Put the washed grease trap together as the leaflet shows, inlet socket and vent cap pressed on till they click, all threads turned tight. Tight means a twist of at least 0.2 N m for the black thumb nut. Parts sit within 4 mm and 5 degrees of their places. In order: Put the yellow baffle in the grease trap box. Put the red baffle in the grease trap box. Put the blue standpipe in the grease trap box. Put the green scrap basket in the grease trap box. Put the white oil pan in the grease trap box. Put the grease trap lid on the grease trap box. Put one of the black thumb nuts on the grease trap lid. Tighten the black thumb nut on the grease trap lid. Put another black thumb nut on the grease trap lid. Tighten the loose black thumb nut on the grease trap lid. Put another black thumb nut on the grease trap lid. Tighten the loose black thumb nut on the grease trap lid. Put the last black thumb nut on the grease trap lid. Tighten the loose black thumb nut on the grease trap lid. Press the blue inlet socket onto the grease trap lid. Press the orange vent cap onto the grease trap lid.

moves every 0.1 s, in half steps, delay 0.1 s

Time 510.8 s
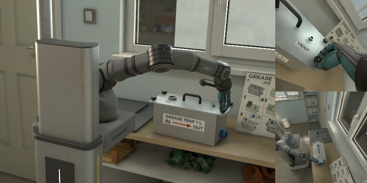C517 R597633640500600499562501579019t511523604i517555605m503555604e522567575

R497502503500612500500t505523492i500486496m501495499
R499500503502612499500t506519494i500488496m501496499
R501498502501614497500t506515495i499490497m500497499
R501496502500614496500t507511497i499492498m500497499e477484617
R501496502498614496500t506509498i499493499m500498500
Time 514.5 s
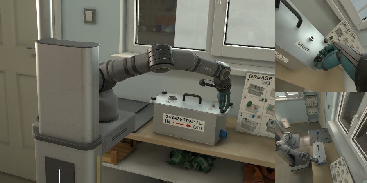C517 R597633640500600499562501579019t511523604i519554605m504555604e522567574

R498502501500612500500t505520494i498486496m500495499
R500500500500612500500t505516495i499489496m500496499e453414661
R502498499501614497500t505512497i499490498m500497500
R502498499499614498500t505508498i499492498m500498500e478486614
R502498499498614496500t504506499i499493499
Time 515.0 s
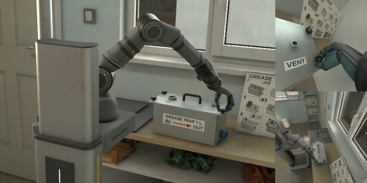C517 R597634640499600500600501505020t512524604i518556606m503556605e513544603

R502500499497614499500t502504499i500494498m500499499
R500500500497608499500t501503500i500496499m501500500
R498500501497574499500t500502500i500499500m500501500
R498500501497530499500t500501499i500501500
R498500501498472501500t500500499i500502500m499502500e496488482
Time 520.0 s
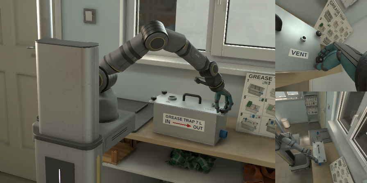C517 R596634641499600497583502556028t513519604i518560605m503560605e517549590

R504492498504388500500m501500500e546648425
R501496497505394502500t500503500i500498500m501497500
R499500498503424501500t500505500i500496500m500495500
R500502500503468501500m500496500
R501500502500526500500t500502500i499500500m500501500
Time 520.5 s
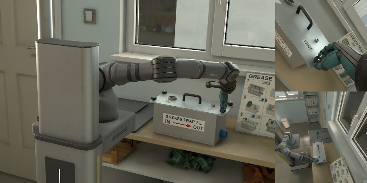C517 R597633640500600499523501597024t513521605i518557605m503557605e526576575

R499500503500574500500t500507498i499497499m500500499
R499502503500602500500t501514496i499493498m500498499
R497504503500610500500t501516496i500492498m500497499
R497504503500610500500t503516496i500491498m500496499
R498502501500612500500i500491498m500496499e451382646
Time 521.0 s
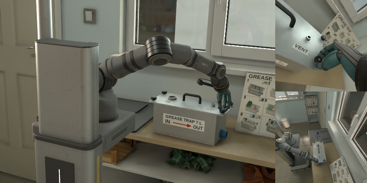C517 R597634640499600499574501567020t511523604i518556605m503556604e521561577

R500500500502612499500
R501498502501614497500t505514496i499490497
R503496501499614498500m501495499
R503496501498614496500e495510592
R503498501497614497500
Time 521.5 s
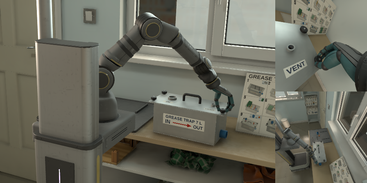C517 R597633640499600501599501487020t512524604i518557605m503556605e512543608

R501498502497606497500t503511497i499492498m500497499
R501498502497574499500t501504499i500498499m500499499
R501498502498530501500t499500500i500501500m500501500
R500498500498472501500t500499500i500502500m500502500
R500500500498428501500t500499500i500502500m500502500
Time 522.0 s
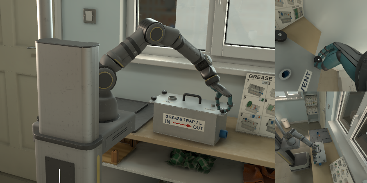C517 R597633640500600500577500437023t511522604i518557605m504556605e515549619

R498500501498400501500t501499500i500503500m500503500
R498500501500390500500t500499500i500501500e488472429
R498500501501386502500
R498502501501386502500t500498500
R500502500500386500500m500501500
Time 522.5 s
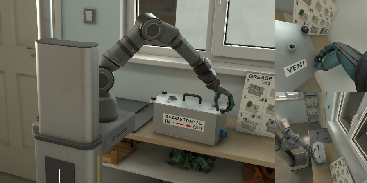C517 R596634640499600499600501508027t512520604i518559605m504559605e512544608

R503500501502388499500i500501500
R504494500502388499500
R504490498504388500500
R504492498504386500500e544646426
R501496497504392500500t501503500i500499500m500498500e542626477
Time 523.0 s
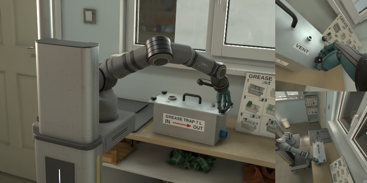C517 R597633641500600498559502581029t512519604i518560605m504560605e521561578

R502500499503424501500t501505500i500496500m500496500
R500500500503468501500m500496500
R499500503500528500500t500499500i500496500m500497500
R499500503500574500500t500504499i500499500m499500500
R499500503500602500500t501510497i500496499m500499499e460392509
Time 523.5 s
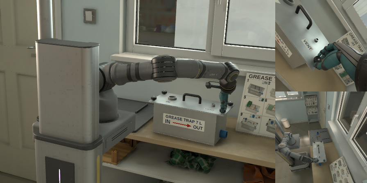C517 R597633640500600499533501594024t513520605i518557605m504556605e526576575

R496502502500610500500t502517496i499493498m500497499
R497502503500612500500t503517496i499492498
R497502503500612500500t504516496i499492498m500496499
R499498503501612497500i500491498e451414662
R501496502501614497500m501495499
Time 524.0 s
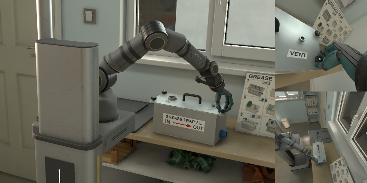C517 R596634640498600499592502539020t511524604i518557605m503556605e517549589

R503494501500614496500
R503496501498614496500
R503496501497614497500
R501496502497608499500e524540559
R501498502497576499500t504513496i499492497
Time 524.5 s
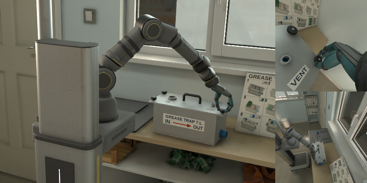C517 R597634640500600500589500455020t512523604i519556605m504556605e513546615

Rt504511497i499494498m500496498
Rt504510497
R500496500500502500500
Rt505513496i499492498
Rt505515496i499491498m500495498
hold
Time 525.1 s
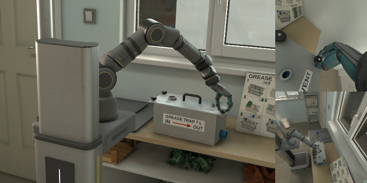C517 R597634640500600500575500434020t512523604i518556605m504556605e516550620

Rt505516495i499490497m500494498
R500498500
R500496500t505515496i499491497
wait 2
Rt502507498i499496499m500498499
Rt500500499i500500501m500500499
Rt500499500i500501500m500501500
R500498500500494500500t500499500i500501500m500502500
R500500500500462500500t500498500i500502499m500502500
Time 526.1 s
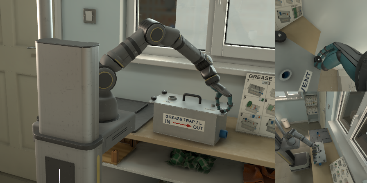C517 R597633640500600500575500434023t512521604i518557605m503557605e516550620

R500500500500424500500t500498500i500502500m500503500
R499500498500398500500m500502500
R497500499500390500500
R497502499501388502500t500499500e504490411
R498504501501388502500
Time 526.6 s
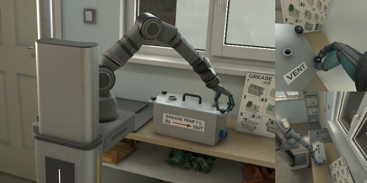C517 R597633640500600499600500491028t512519604i518560605m503560605e512544612

R500504500501388502500
R501498502502388499500m500501500
R503494501502388499500
R504490500504388500500i499501500
R505492498504386500500
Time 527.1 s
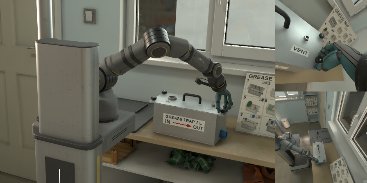C517 R596634641500600497572502569029t512519604i518560605m503560605e519555583

R503496497504392500500t501503500i500497500m500498500e544630476
R499500498504424500500t501505500i500495500m500496500
R498502501503468501500
R499500503501528502500t500501500i500499500m500501500
R499500503498574501500t500505499i500496499m500500499
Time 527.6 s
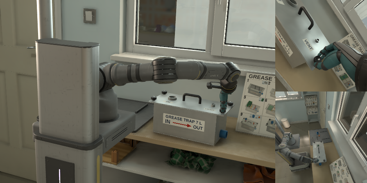C517 R597633640500600500523500597023t513521605i518557606m503557605e527577575

R499502503500602500500t501512497i500492498m500498499
R497502503500610500500t502516495i499490497m500496499
R497504503500612500500
R498502501500612500500t507516496i499490497m500497500e450380649
R500498500501612497500
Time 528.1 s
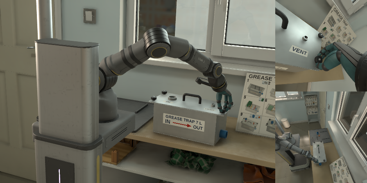C517 R596634640499600499584502554019t507524603i518555605m503556604e519555583

R504496498501614497500t509514496m500496499e459452645
R503494497498614496500t509514496m500494498
R505496496498616496500
R503496497497614497500e510528572
R501496502499608498500t510515496m500497499
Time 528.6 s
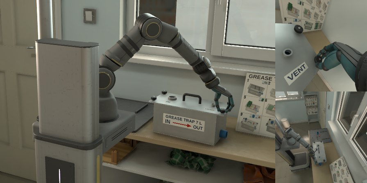C517 R597634640500600500596501471019t508524604i519555605m503555604e512544612

R501496502497576499500
Rt510514496
R501498502i498491497
R501498502500502500500m500499500
Rt510513497i498491498
R501498502500502500500
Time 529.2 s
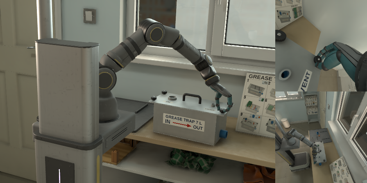C517 R597633640500600499576500435020t509523604i518556605m503555604e515550620

hold
Rt510512497i499492498
Rt509510498i499493498m500500499
Rt508508498i499494498
Rt508507499i499495499
Rt506505499i499496499m501500500
Rt499502500i500499500m500500501
Rt496500500i500501500m500500501
Rt496499500i500501500m500501500
Rt498498500i500502500m500502500
R500502500i500502500m500503500
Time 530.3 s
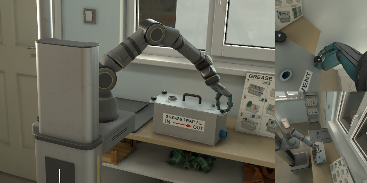C517 R597633640500600499575499434023t510521605i518558606m503557605e515550620

R500504500500494500500t499496500i500504500m500504500
R500504500500472500500m500501500
R500500500500448500500t501497500m500501500
R500500500500430500500m500501500
R500498500500424500500t502499500
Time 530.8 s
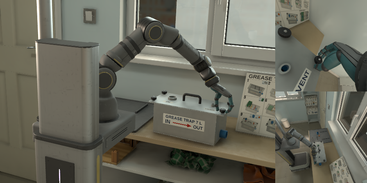C517 R597634640500600499587499450031t510517605i518562606m503560605e514548618

R500500500501422502500t502500500
R500498500501426502500t502505500i500496500m501498501
R500498500500448500500t501506500i500493500m501496501
Rt501506500m500495501
Rt500501500i500493500m500494500
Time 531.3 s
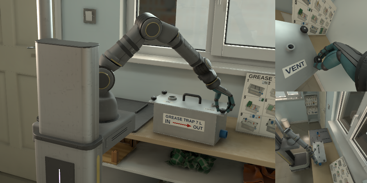C517 R597634640500600499600500500025t512521605i518557606m504558606e512543609

Ri500498499m500494499
hold
Rt502516496i499489497m500496498
Rt503530488i499480493m500492496
Rt504532487i499479492m500490496
R498500501500502500500t503528489i499480492m500491496
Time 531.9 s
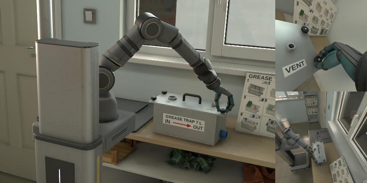C517 R597634640500600499600500501020t512522604i518555606m503554605e512543609

R501500502500504500500
R501500502500516500500m501492497e502502505
R501500502500532500500
R501500502500542500500
R501500502500546500500
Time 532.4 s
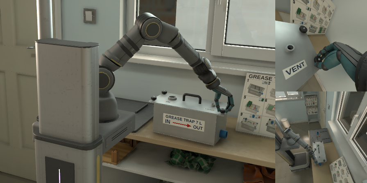C517 R597634640500600499600500492018t510523604i519554605m503554605e512544610

R500498500500546500500t509530487i498479491m501490496
R500500500500546500500t511533484i497477490m501489495
R500498500500546500500t512536482i496476489m500487494
R500498500500546500500
R500500500500546500500t512536482i494477489
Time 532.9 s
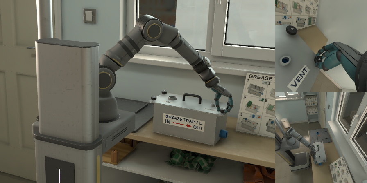C517 R597634640500600500591500458016t508524604i523552605m504554605e513546616

R499498498500544500500t515536482
R497498497498532501500
R496498495498518501500t519536481m502485493
hold
hold
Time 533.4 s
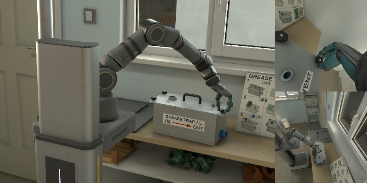C517 R597634641500600500576500435016t504525603i519552605m503555605e515550621

Rt515528489i498482492m500488495
Rt506510498i499493498m499496499
Rt500499500i500501500m499500500
Rt500499500m500501500
Rt500498500i499502500m500501500
R497500497500496500500t500498500i499501500m500502500
R500500500500472500500t502494500i499504500m500505500
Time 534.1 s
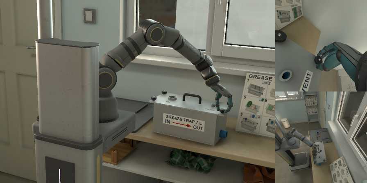C517 R597634640500600499575499434022t504522604i520556606m504557606e515550621

R500498500500446500500t505494500i499507499m500505499
R500498500500428500500t506496500m500503499e485470456
R498498501500424500500t506499501i499503500
R498500501501422502500
R500498500500426500500t503503500i500498500m500498500
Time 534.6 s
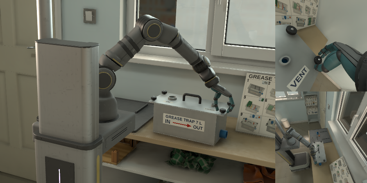C517 R597634640500600499594499467033t510517604i518563605m503562605e513545615

R500498500500450500500t502506500i500495500m500496500
R500498500502476499500i500495500m500496500
R501500502i500496500m500496500
Rt500503500i500495500m500496500
Rt500499500i500499500m500496500
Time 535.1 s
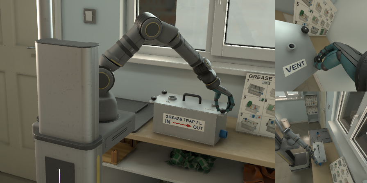C517 R597634640501600500600499501024t513521604i518558605m504558605e512543608

Rm500496500
Rt501507499i500495499m500499500
Rt502521494i499486496m500495498
Rt502523492i499485495m500494497
R500500500498504501500t503525491i499484494m500493497
R500500500500518500500t503526490i499482494m500492497
R500500500500532500500
R500500500500542500500
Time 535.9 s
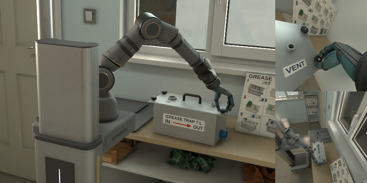C517 R597634640500600500600500497019t512523604i518555605m503554605e512543609

R500500500500546500500t506529488i499480492m501491496
R500500500500546500500t508532485i499478490m501490495
R500500500500546500500t509535483i499476489m501488495
R500500500498546501500t511535483
R499500498498548501500t513534483e513520520
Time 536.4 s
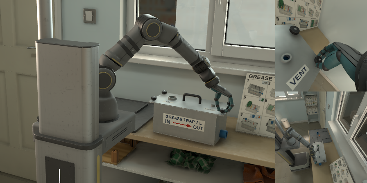C517 R597634641500600500594500465017t506524603i518554605m503555605e512545616

R498500496500548500500t515534483i499478490
R498498496500546500500t517534483
R497498499500532500500
R501498502t518533483m501488494
Rt519532483i491480490
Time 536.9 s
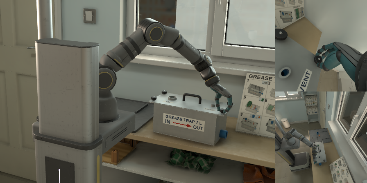C517 R597634640500600500577500436013t504527602i525551604m503553605e515550620

hold
R502498504500500500500t520532483i492478489m500489495
hold
Rt520534482
Rt514527488i497481492m502491496
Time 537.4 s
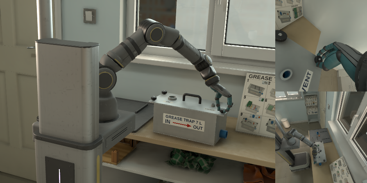C517 R597634641500600500576499435016t507525603i520554605m502555605e515550620

Rt505510498i500493498m501497499
Rt499500500i501500500m500501500
Rt498500500i502500500
Rt499499499i501501500m500503500
Rt500499499i500501500m500503500
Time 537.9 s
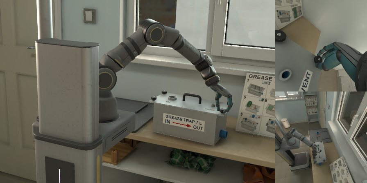C517 R597634640500600500575500434020t507523604i520556605m502555605e515550620

Rt501494499i500505499m500506500
Rt504492500i499508499m501507500
Rt505494501i498506500m501504500
Rt504498501i498502500
R500496500
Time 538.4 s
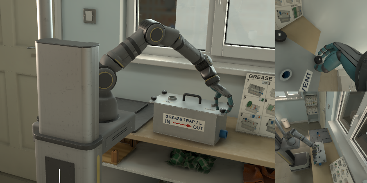C517 R597634640500600500575500434035t510516603i520563605m502563605e515550620

R500480500t501501501
R500460500i499499501
R500444500t501500500m501500500
R500440500t501500500
R500456500
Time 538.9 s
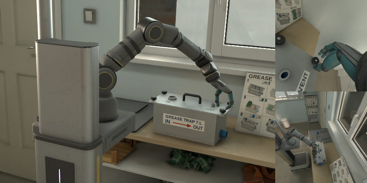C517 R597628640500600500575500434034t512516605i518563606m503563605e514548620

R500476500
hold
hold
hold
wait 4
R495486504502492499500t500495500i500506499m500505500
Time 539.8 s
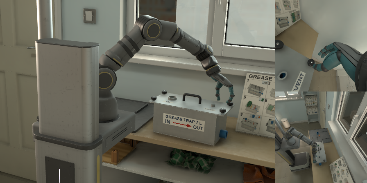C517 R597622640500600500575500434034t513516604i518562606m504563605e512546619

R490472507503484497500t500489500i500511499m500511500
R486460508505478496500t500489500i500511500m500511500
R486460508505478496500
R487470510505480498500
R485480511504482498500
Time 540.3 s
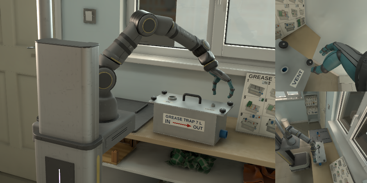C517 R595616642503600502583499444056t513505605i518574606m504574605e508541616

R480486513505480496500
R471486517504474494500
R465486524508466492500
R460486529508460492500
R460492529507458490500
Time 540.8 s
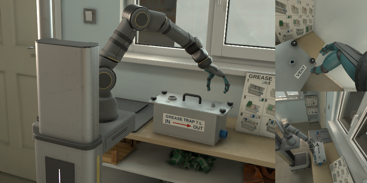C517 R589613646506600507592497462057t513504604i518574606m504574605e501536613

R461496526507462490500
R467500523505468491500
R476500519506474493500
R486502517505480496500
R495502518503482497500
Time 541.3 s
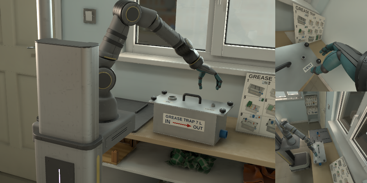C517 R582612651510599513599491487057t513504604i518574606m504574605e492531610

R500504529504478494500
R504506538505472491500
R503510547506466489500
R502510549507464486500e514506507
R500510544508468488500e509506511
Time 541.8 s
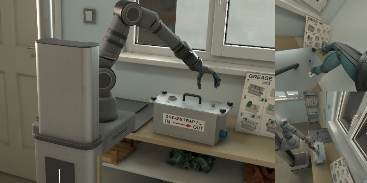C517 R582613659513597519599485507057t513504604i518574606m504574605e493531611

R496506537507474490500e505504511
R496506530506478493500e506504508
R496508526504482494500
R490512537506482493500
R482516563510480489500
